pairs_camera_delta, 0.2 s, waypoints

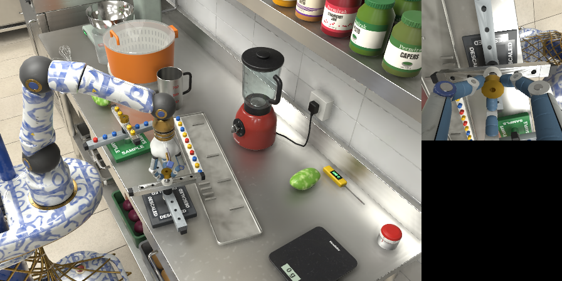R -135 97 1322, -2 75 66, -96 -20 20, 27, tips 0 -19 146, 19 11 146, -19 11 146. Base. Camera 1107, 2 -76 -65

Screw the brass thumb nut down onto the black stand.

position x=+0 y=+4 z=+3 grip=-15 thumb thumb_x=+0 thumb_y=+17 thumb_z=-8 index index_x=-19 index_y=-12 index_z=-11 middle middle_x=+20 middle_y=-13 middle_z=-11 | base forward=+0 left=+0 turn_left=+0.0
